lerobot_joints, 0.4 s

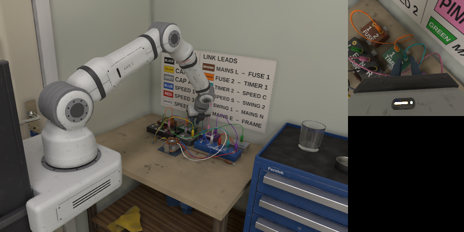R joints 9 61 78 56 35 -106, 773 -3 62, 36 43 -83, 78 -63 1, 23. Torso joints 602. Base. Camera -376 -642 602, 78 52 -36, 56 -82 3
{"j1.pos": 8.9, "j2.pos": 61.2, "j3.pos": 77.9, "j4.pos": 56.2, "j5.pos": 35.4, "j6.pos": -105.5, "grip.pos": 21, "t1.pos": 602.2, "forward.pos": 0.0, "left.pos": 0.0, "turn_left.pos": 0.0}

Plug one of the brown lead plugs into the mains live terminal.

{"j1.pos": 11.1, "j2.pos": 53.1, "j3.pos": 83.5, "j4.pos": 50.3, "j5.pos": 37.3, "j6.pos": -102.8, "grip.pos": 21, "t1.pos": 602.1, "forward.pos": 0.1, "left.pos": 0.0, "turn_left.pos": 0.0}
